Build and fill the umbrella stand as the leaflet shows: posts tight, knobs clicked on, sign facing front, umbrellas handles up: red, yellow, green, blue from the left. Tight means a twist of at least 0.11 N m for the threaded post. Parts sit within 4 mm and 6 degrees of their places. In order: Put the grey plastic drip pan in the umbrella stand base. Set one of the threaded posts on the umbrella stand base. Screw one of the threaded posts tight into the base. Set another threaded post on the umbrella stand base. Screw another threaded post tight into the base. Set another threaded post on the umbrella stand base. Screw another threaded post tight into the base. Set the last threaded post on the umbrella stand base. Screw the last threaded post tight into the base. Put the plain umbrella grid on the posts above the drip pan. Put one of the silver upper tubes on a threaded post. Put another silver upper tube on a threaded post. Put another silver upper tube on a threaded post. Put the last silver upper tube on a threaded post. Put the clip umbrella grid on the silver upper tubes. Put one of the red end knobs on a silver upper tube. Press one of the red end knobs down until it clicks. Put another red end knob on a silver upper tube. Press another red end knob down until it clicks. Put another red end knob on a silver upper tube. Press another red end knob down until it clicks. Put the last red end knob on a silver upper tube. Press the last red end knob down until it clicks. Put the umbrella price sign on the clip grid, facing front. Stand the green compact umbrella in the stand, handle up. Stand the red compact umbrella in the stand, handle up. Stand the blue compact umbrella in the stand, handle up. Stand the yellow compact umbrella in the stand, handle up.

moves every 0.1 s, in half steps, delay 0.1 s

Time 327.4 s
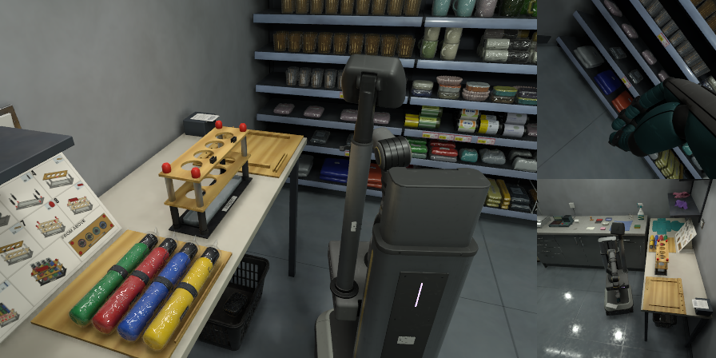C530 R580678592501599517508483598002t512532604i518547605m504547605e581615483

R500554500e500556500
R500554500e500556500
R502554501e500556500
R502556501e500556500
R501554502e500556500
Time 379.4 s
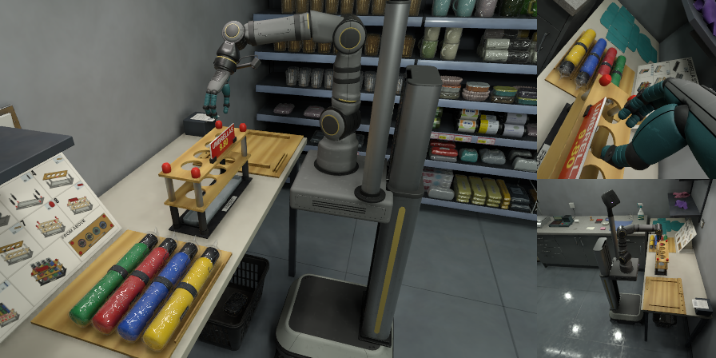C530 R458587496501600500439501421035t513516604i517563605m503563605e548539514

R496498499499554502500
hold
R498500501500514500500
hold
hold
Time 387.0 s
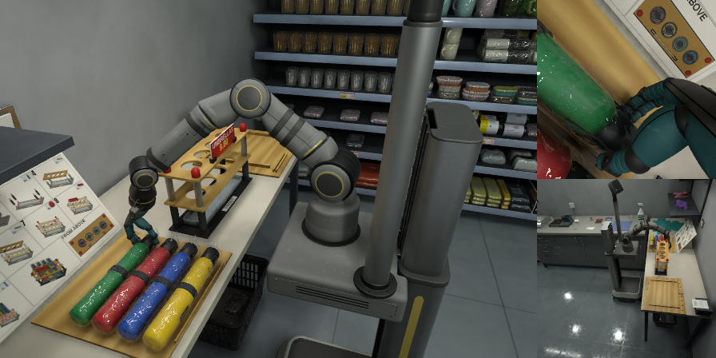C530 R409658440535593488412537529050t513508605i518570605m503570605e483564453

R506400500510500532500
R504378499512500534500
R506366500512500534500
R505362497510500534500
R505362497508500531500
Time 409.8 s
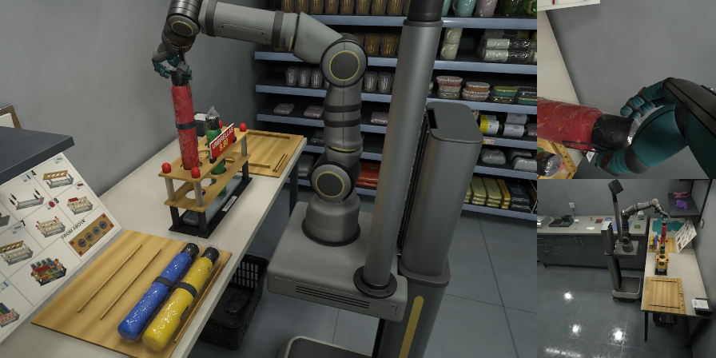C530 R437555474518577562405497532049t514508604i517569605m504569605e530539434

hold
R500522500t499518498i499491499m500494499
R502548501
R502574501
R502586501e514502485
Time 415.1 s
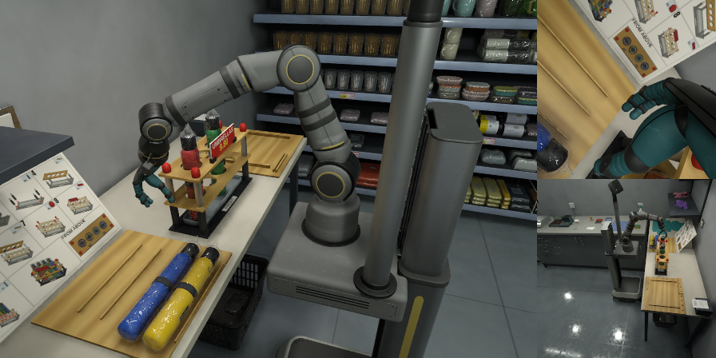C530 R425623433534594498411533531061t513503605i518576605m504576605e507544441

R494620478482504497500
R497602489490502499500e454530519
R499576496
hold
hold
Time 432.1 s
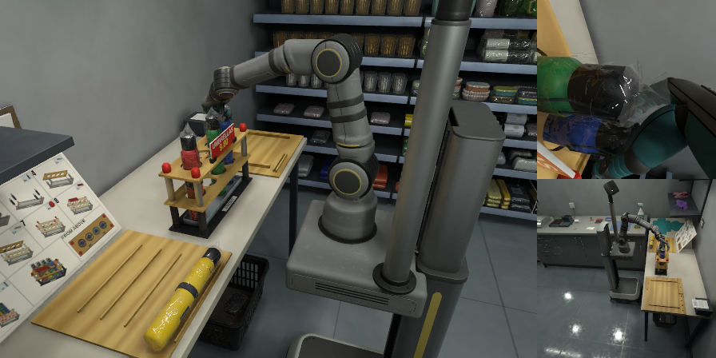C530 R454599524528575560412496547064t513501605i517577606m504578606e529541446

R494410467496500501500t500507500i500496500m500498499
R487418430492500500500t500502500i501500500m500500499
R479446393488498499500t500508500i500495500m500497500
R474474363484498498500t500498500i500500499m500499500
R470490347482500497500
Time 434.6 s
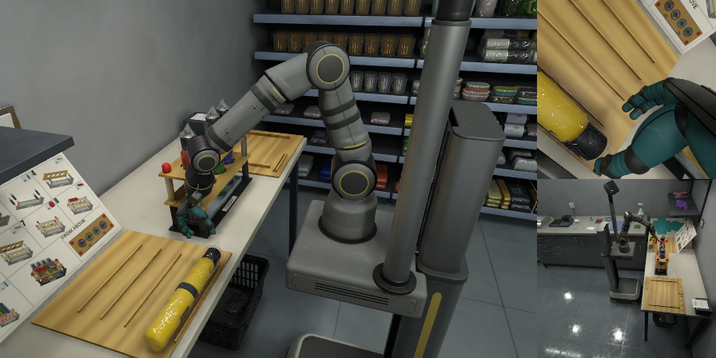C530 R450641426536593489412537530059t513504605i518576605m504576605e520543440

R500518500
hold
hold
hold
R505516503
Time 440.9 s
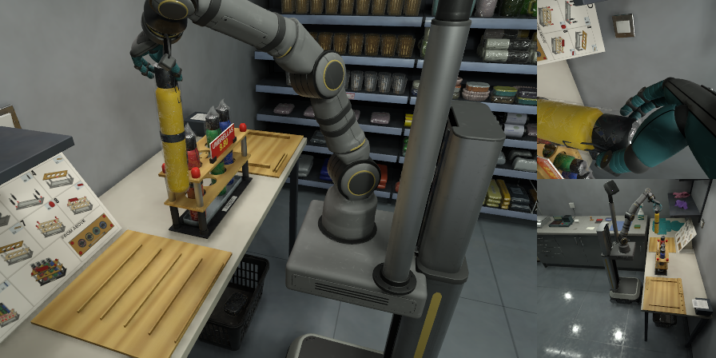C530 R443543427517579559406495533049t514508605i518569605m503569605e517545430

R507488543502500499500
R511482559503498497500
R518476579503498497500
R528472596505498497500
R537468609505500497500
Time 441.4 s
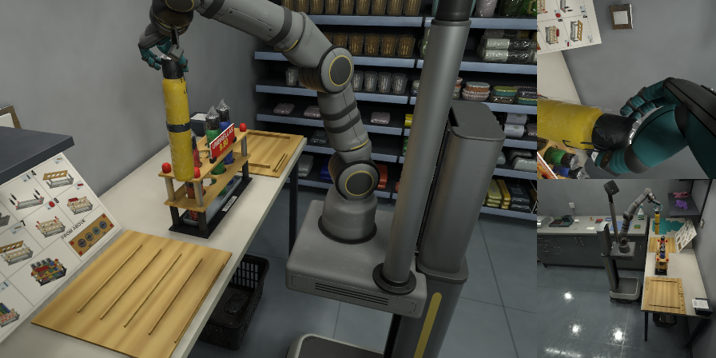C530 R445540437517577561405496532049t514508605i518569605m503569605e522543433

R546466616t499518498m501494499
R548468614502500499500
R549470610
R542478606
R531482601
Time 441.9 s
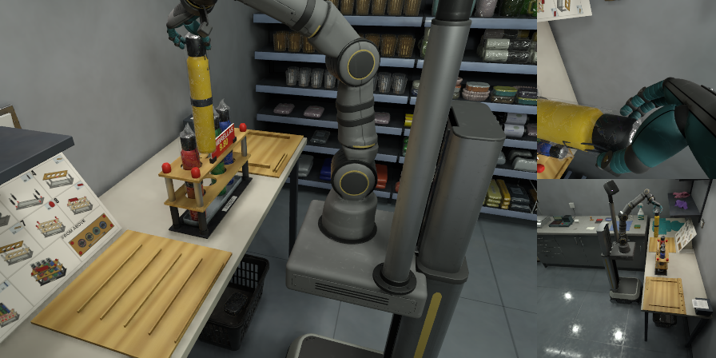C530 R454534460518576563405497531049t513508604i518569605m504569605e535539437

R515490597
R501494591
R484498585
R471498579
R459498570
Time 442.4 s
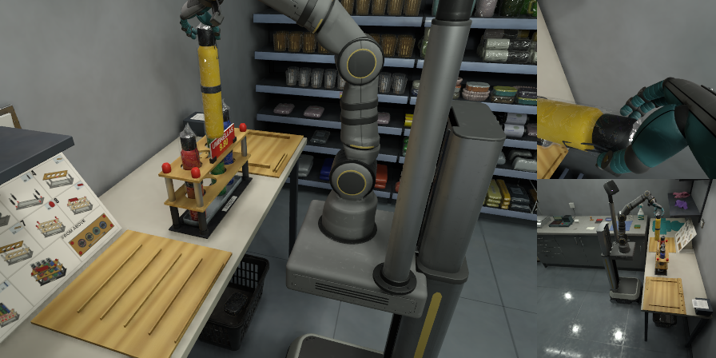C530 R455533478518576562405497531049t513508604i518569605m504569605e538539438

R452500562
R452504549
R454512540
R462522527
R470532519
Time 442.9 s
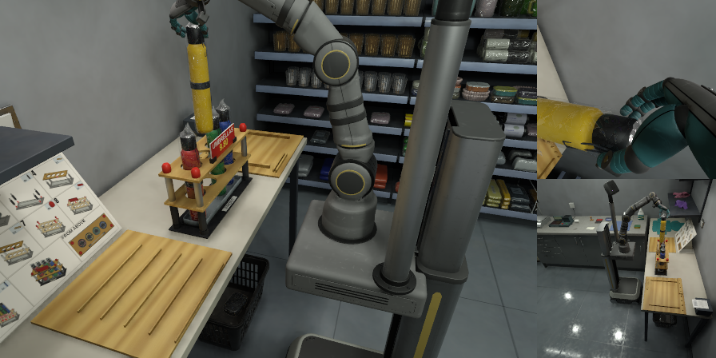C530 R446534489518576562405497532049t513508604i518569605m504569605e528541442

R480544511
R492556506
R499558502
R502554501
R502542501
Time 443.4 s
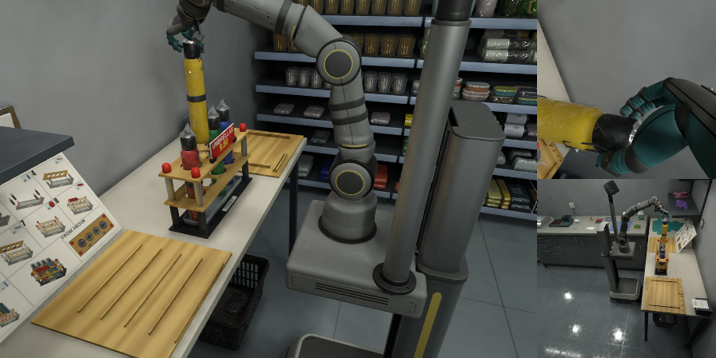C530 R443544491518576563405496532049t513508604i518569605m504570605e529540442

R500532500
hold
R500508500
hold
hold
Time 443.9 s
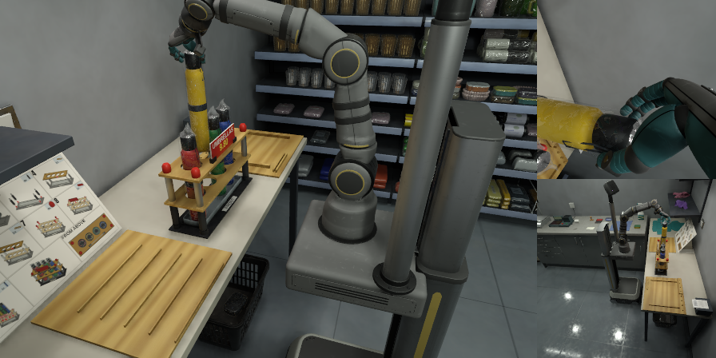C530 R443549491518576563405496532049t513508604i518569605m504570605e533540441

hold
R499502502
R499504502501500498500
R501506502
R501506502
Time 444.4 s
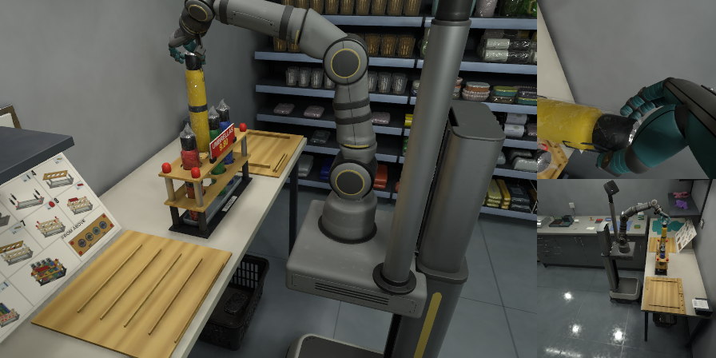C530 R443550491518576563405497532049t513508604i518569605m504570605e533540441

R501508502
R499508502
R499512502
R500514500
R500516500
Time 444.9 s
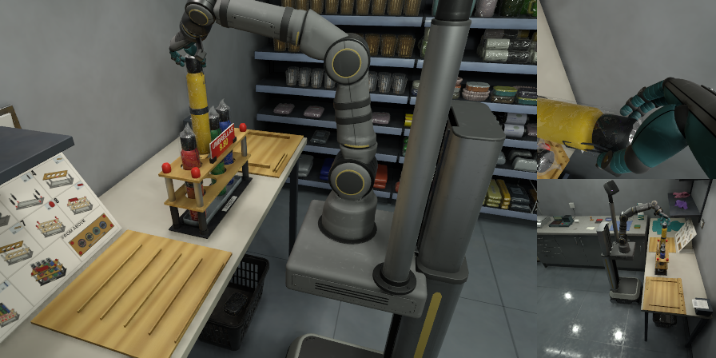C530 R444552491519576563405497532049t513508604i518569605m504570605e533540441

R500518500
R500514500
hold
hold
hold
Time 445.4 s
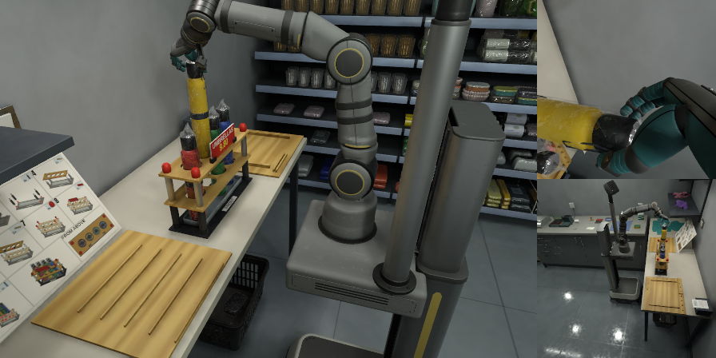C530 R444555491519576563405497532049t513508604i518569605m504570605e534540440

R499498502
hold
R499512502
R498536499
R498562499
R499580498
R499586498
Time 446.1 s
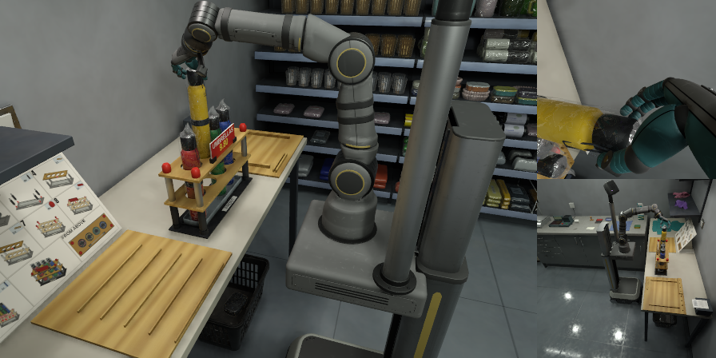C530 R443562491519575563405497532049t513508604i518569605m504570605e535539440

R499582498
R499570498
R498558499
R500542500
hold
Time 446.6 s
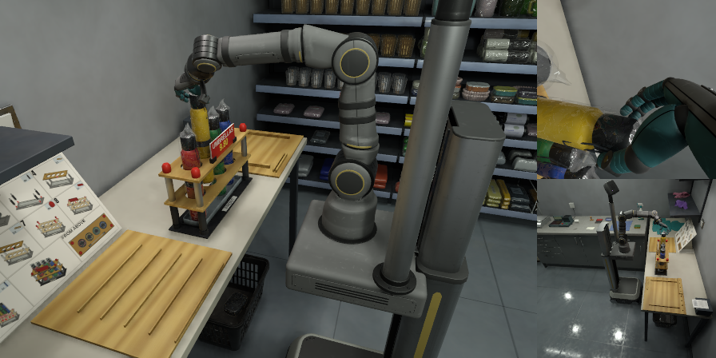C530 R443577491519575563405497532049t513508604i518569605m504570605e537539439

hold
hold
hold
R499522502
R499546502
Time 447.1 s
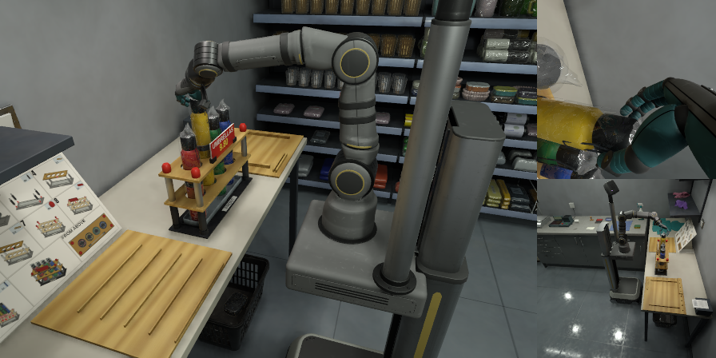C530 R443579491519576563405497532049t513508604i518569605m504570605e537539439

R499570502
R498580499
R500576500
R500568500
R500554500
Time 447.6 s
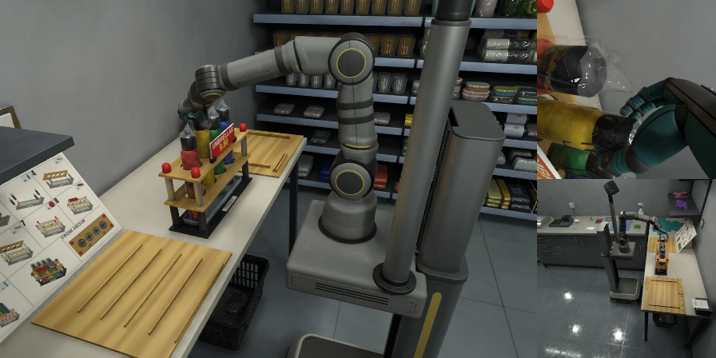C530 R443593491519575563405497532049t513508604i518569605m504570605e535539440

R500540500
R500524500
hold
hold
Rt503518498m501493498
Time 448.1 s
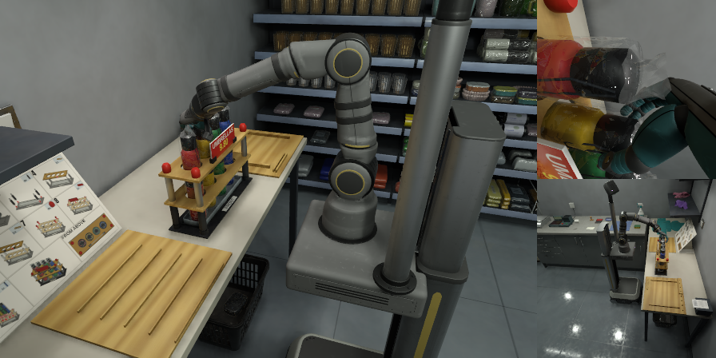C530 R443599490518576563405496532049t511508604i517569605m504570605e534540440

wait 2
Rt501509500i500495500m500496500
Rt499500500i500500501m500500501
Rt500499500i500501500m500501500
Rt500499500i500501500m500501500
Rt501498500i500502500m500502500
Rt501497500i500503500m500503500
Rt501494500i500506500m501506500
Rt501495500
Rt501497500m500503500
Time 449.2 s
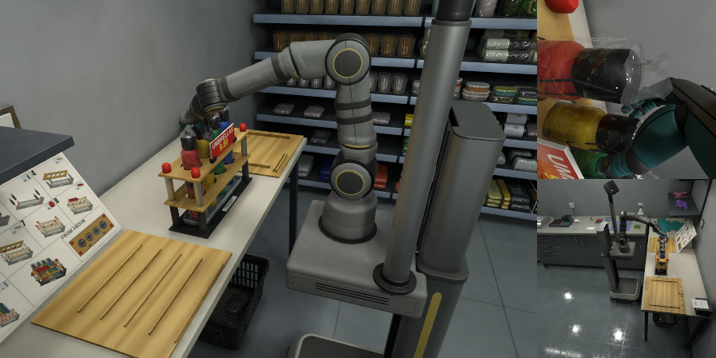C530 R443600490518576563405497532058t512504604i517574606m503575605e534540440

hold
R499490504
R499464504
R504434501496500501500t500497500i500503500m500503500
R512410495489500503500
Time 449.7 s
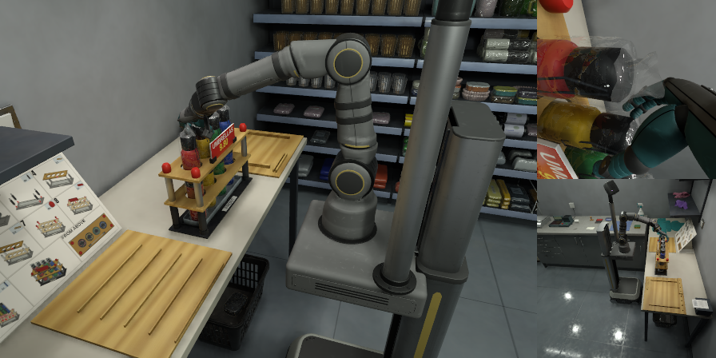C530 R443597491519576563405497532064t513501605i517578606m503577605e534540440

R520408487480498505500
R530424479469498508500
R536444472462498511500
R541460472458500511500
R541468470455498513500
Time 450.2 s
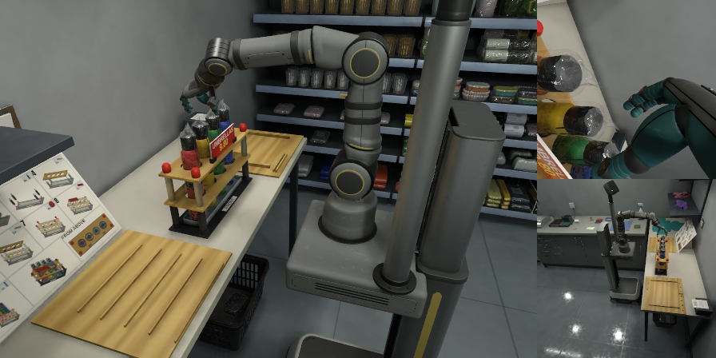C530 R448582486514587548405498532070t512498604i517580606m503580605e542539438

R541472470455498513500
R543474470455498513500
R541476470455500513500
R541476472455500513500
R541476472456498511500
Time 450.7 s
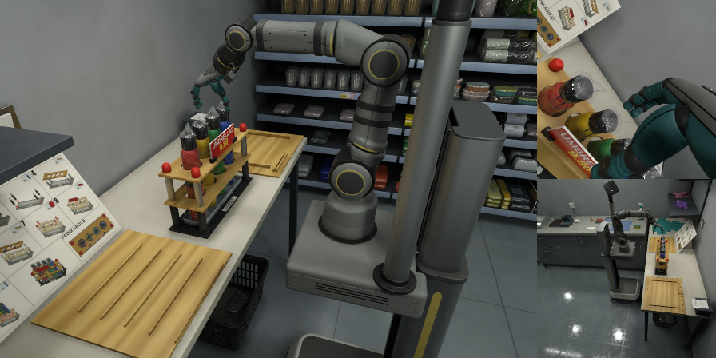C530 R457577479505598519405499531070t512498604i517580606m503580605e552540436

R533480478463498509500
R520488487
hold
R501498498496500501500
hold
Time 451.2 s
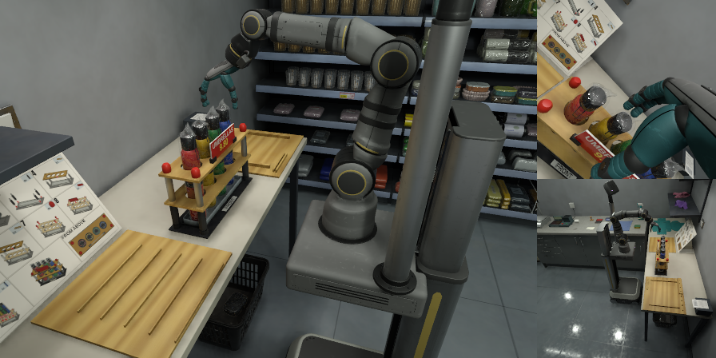C530 R462574475500600500405500531070t512498604i517580606m503580605e557541436

R499500502
hold
hold
hold
hold
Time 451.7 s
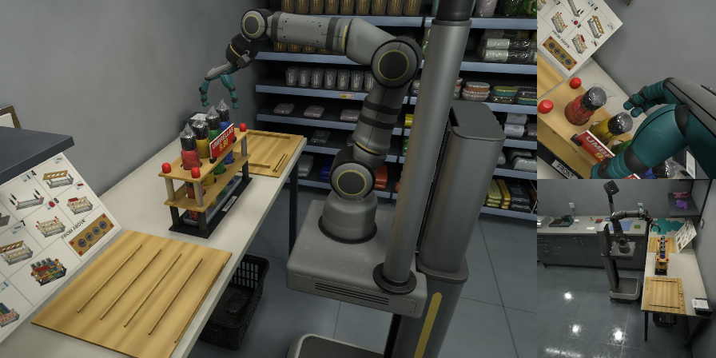C530 R462574474500600500405500531070t512498604i517580606m503580605e557541436

hold
hold
hold
hold
hold
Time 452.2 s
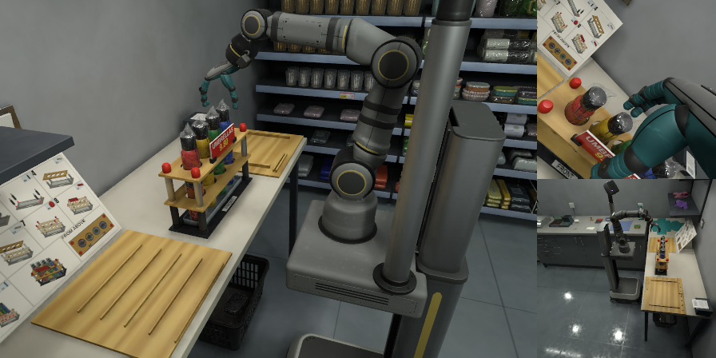C530 R462574474500600500405500531070t512498604i517580606m503580605e557541436

done
